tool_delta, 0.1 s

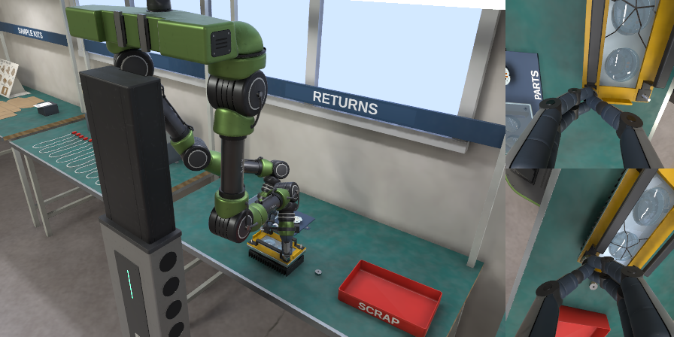R 124 974 1230, 6 99 11, 8 -11 99, 0, tips 0 -3 144, 12 6 146, -12 3 146. L 55 976 1415, 2 100 0, -65 2 -76, 0, tips 0 4 144, 12 -3 146, -12 -5 146. Base. Camera 1862, 0 45 89, 100 0 0

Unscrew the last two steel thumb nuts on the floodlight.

R500496508498499513500t500501500i500500500m500500499 L499502507500499514500t500500499i500500499m500501500
